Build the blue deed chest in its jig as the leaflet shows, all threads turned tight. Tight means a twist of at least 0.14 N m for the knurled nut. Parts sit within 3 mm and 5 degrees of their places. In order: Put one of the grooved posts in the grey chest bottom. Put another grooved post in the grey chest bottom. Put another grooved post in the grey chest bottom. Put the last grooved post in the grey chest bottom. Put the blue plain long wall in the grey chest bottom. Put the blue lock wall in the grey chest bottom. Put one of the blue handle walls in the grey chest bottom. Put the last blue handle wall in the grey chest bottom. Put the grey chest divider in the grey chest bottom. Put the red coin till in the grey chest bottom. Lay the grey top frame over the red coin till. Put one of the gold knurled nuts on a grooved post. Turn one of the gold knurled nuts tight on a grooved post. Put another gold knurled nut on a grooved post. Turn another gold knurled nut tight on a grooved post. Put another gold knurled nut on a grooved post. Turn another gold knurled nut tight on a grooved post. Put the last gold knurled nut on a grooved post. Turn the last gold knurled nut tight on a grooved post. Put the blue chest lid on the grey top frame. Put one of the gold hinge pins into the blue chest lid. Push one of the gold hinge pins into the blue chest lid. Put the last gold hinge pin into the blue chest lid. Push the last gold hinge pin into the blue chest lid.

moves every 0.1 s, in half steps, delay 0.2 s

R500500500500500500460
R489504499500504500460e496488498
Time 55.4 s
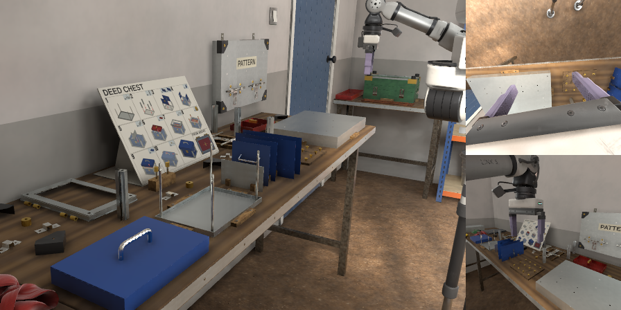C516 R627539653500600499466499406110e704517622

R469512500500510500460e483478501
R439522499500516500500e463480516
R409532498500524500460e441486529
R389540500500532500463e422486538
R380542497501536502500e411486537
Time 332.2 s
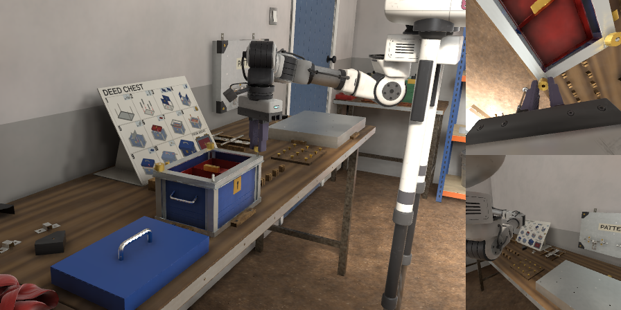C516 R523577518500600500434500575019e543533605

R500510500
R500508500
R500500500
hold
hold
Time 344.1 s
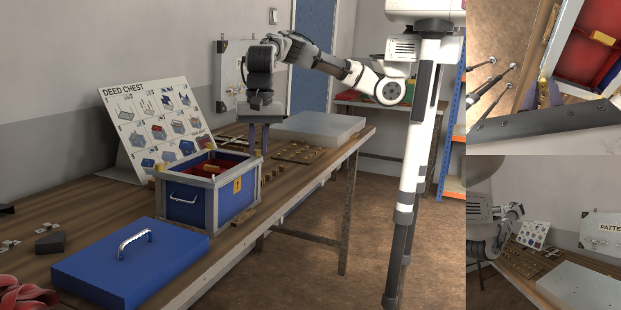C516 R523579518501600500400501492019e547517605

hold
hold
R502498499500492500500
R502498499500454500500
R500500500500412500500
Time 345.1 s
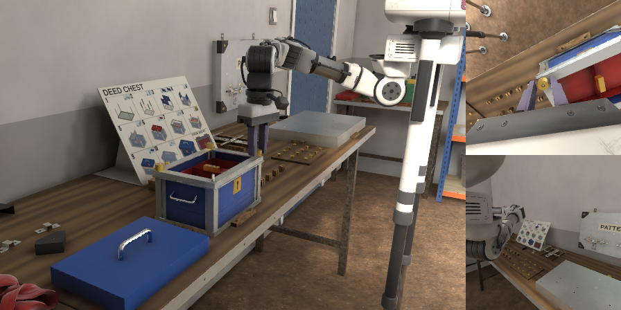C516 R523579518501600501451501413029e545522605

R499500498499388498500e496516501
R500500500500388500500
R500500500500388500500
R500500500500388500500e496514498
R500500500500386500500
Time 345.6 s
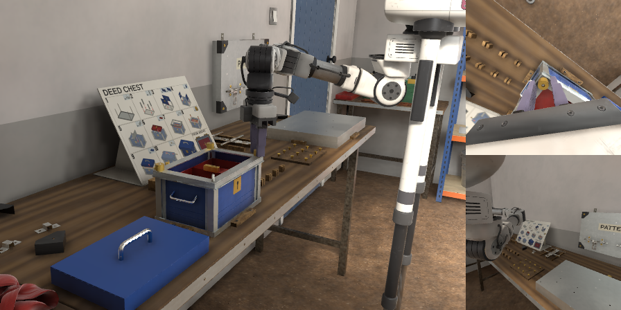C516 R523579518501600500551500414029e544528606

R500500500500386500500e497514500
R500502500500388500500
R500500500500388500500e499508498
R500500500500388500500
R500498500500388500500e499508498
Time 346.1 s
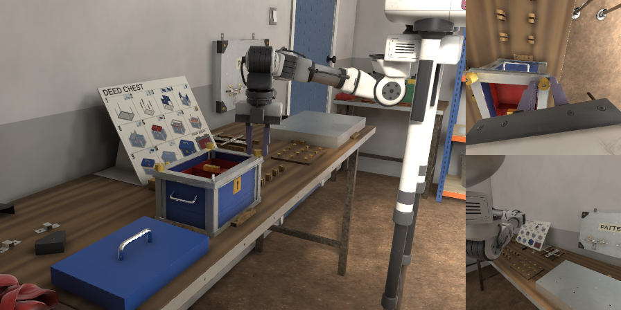C516 R523579518501600500600499503029e543531606

R500500500500386500500
R500500500500386500500e498510501
R500500500500388500500
R500500500500388500500e499508498
R500502500500388500500
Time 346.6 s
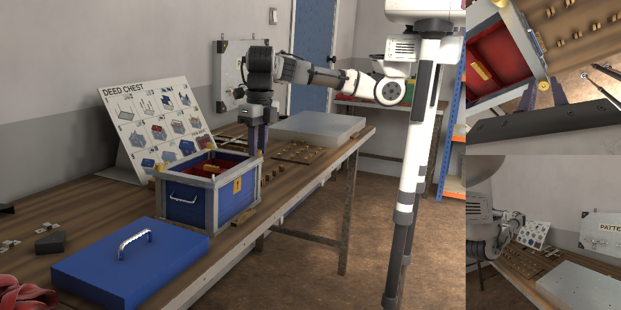C516 R523579518501600500547500588029e543534605

R500500500500388500500e499504496
R500500500500386500500
R500500500500386500500e499506498
R500500500500396500500
R500500500500434500500
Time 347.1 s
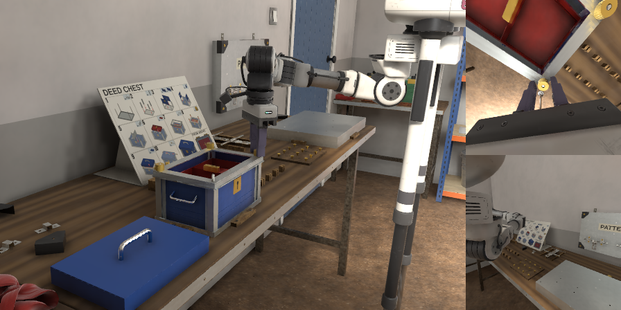C516 R523579518501600500446500584029e542536605

hold
hold
hold
R500500500500500500471
hold
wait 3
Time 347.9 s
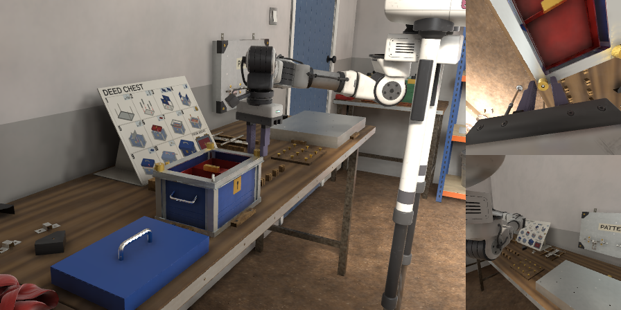C516 R523579518501600500424500565029e542537605

hold
hold
hold
R500500500500526500500
R500500500500570500500e501490502
R500500500500602500500
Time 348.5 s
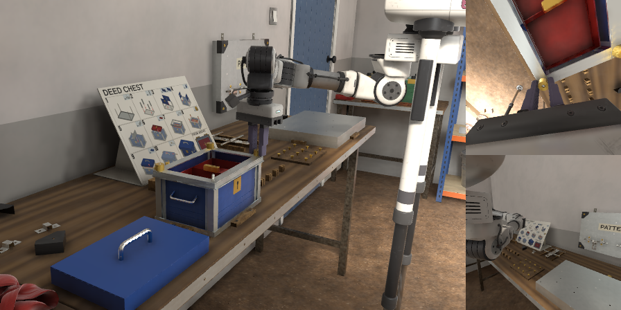C516 R523579518501600500425500567019e542537605

R500500500500612500500e501490502
R500500500500612500500
R500500500500612500500e501490502
R500500500500612500500
R499500498500612500500e502488499
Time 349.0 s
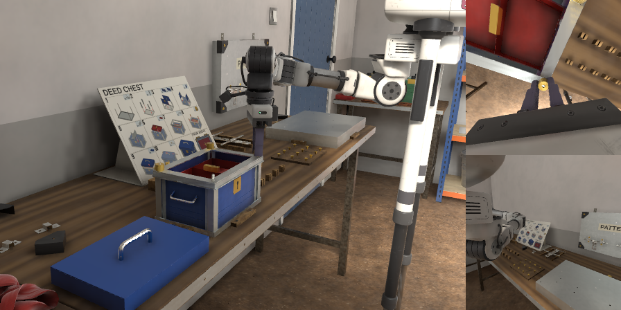C516 R523579518501600500511500599019e542535605

R499500498501612502500
R499500498501614502500e503488500
R499500498500614500500
R499500498500612500500e503488500
R499500498500612500500
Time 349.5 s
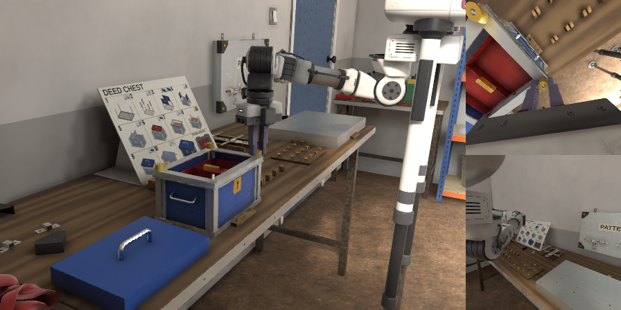C516 R523579518501600501592499539019e543532605

R499500498500612500500e503484500
R499500498500614500500
R499500498501614502500e504486502
R499500498501612502500
R499500498500612503500e504482499
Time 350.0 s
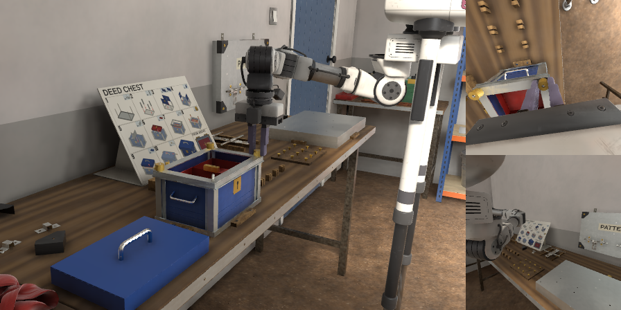C516 R523579518501600501579499439019e544529606

R499500498500612503500
R497500500500612500500e506478500
R497500500500614500500
R497500500501614502500
R497500500501612502500e506480498
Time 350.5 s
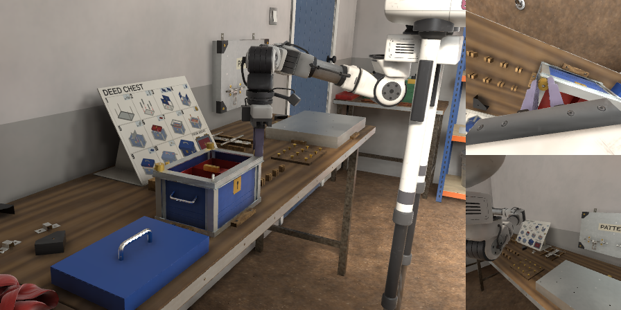C516 R523579518502600500487501401019e545524606

R497500500501612502500
R497500500501614502500e509476498
R497500500501614502500
R498500501501588502500e507480496
R498500501501542502500
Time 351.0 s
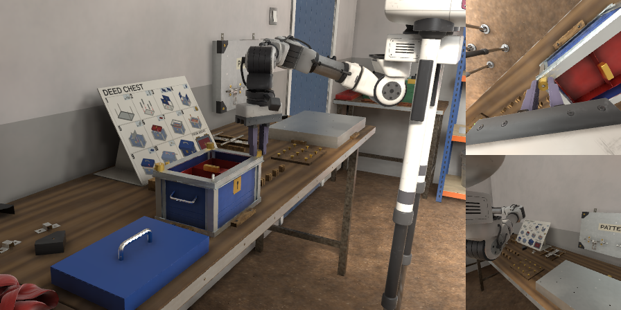C516 R523579518501600500407501463019e546519605

hold
hold
R498500501500500500510
hold
hold
hold
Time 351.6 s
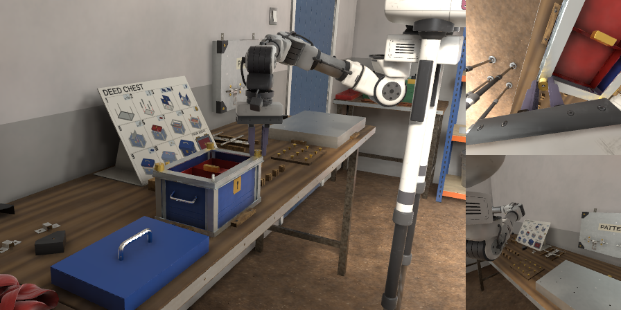C516 R523579518501600500400501492019e547518605

R500500500
hold
R502500499500492500500
R500500500500452500500
R500502500500412500500e494516502
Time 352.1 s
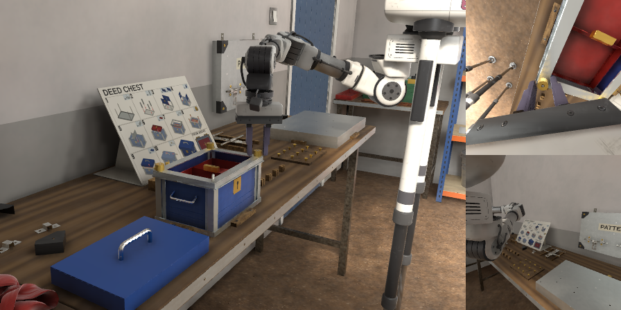C516 R523579518501600500401501490029e547518605

R500502500500392500500
R500500500500388500500e493520501
R499500498499388498500
R500500500499388498500e494516500
R500500500500386500500
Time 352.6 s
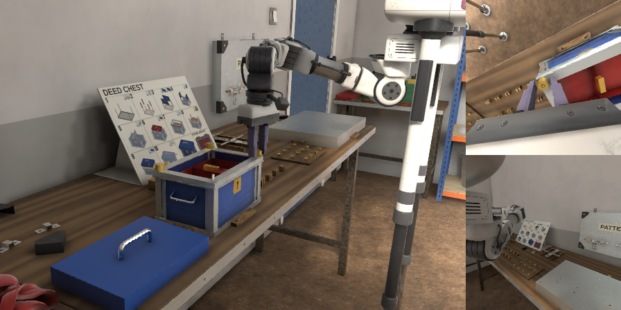C516 R523579518501600500451501413029e545523606

R500500500500386500500e496514498
R500500500500388500500
R500500500500388500500e497514500
R500500500500388500500
R500500500500388500500e496514495
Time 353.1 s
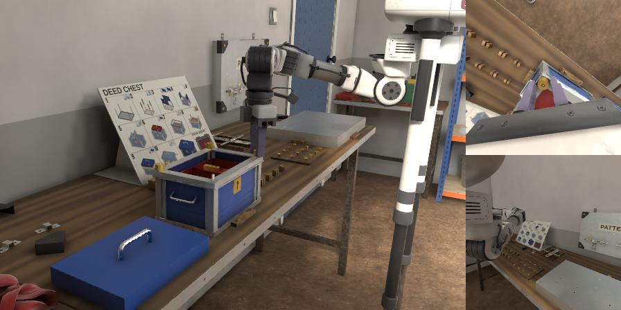C516 R523579518501600500552500414029e544527606

R502500499500386500500
R500500500500386500500e497510497
R500500500500388500500
R500500500500388500500e498510501
R500502500500388500500
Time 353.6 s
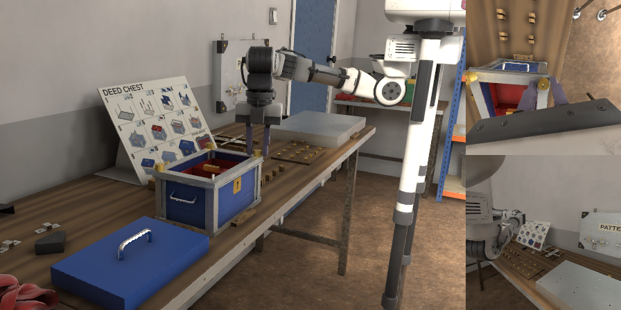C516 R523579518501600500600499503029e543531606

R500500500500388500500e498510501
R500500500502386499500
R500500500500386500500e499508498
R500500500500388500500
R500500500500388500500e499506496
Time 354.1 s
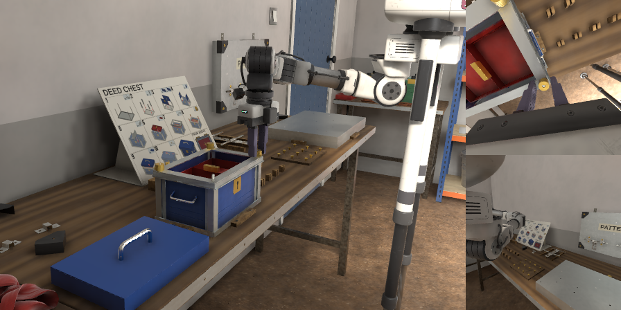C516 R523579518501600500546499589029e543534605

R500500500500388500500
R500500500500388500500e499508498
R500500500499386498500
R500500500499394498500e499504498
R500500500500434500500
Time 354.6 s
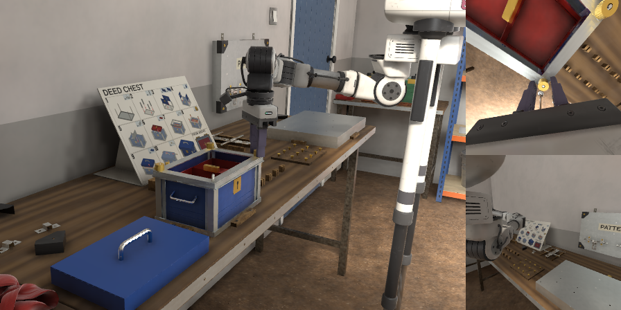C516 R523579518501600500446500584029e542537605

hold
hold
R500500500500500500500
hold
R500500500500500500471
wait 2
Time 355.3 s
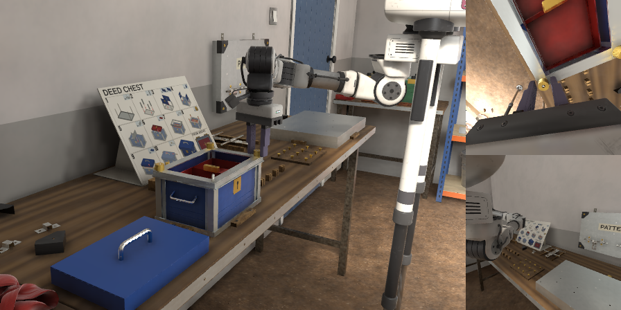C516 R523579518501600500424500564029e542537605

hold
R500500500500508500500
R500500500500548500500
R500500500500590500500e501494504
R500502500500608500500
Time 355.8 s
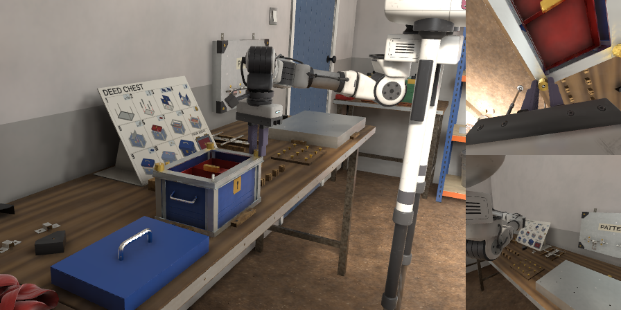C516 R523579518501600500434500575019e542537605

R500502500500612500500e501490502
R500502500500612500500
R500502500501612502500e502490499
R500502500501612502500
R502502499500614500500e501490502
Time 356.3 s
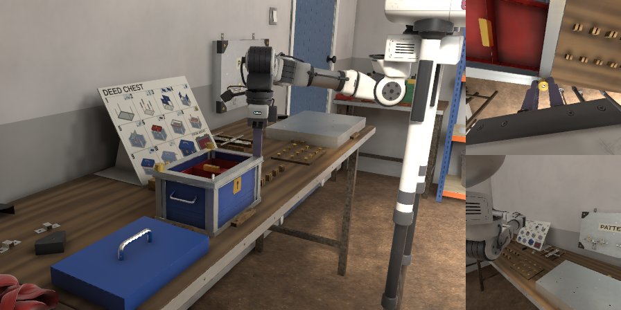C516 R523579518501600500531500595019e543535605

R500502497500614500500
R500502497500612500500e503486500
R500502497500612500500
R499502498500612500500
R499502498500612500500e502490499
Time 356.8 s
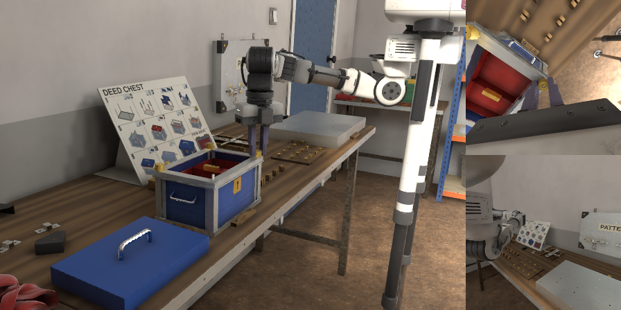C516 R523579518501600501598499520019e543532605

R499502498500614500500
R497502497498614501500e503484500
R497502497500612503500
R499502498501612502500e504482499
R499502498500614500500
